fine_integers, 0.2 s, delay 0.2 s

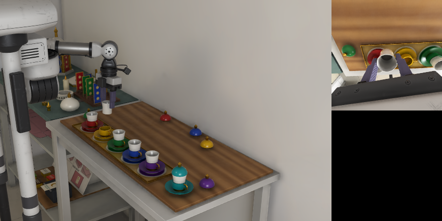R 590 190 881, -9 -1 -100, 18 -98 -1, 45. Base. Camera -272 -1380 1555, 55 75 -37, 81 -59 1
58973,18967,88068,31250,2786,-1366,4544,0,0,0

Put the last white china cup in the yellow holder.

54588,12608,86965,31058,2754,-2222,3951,-17,19,1
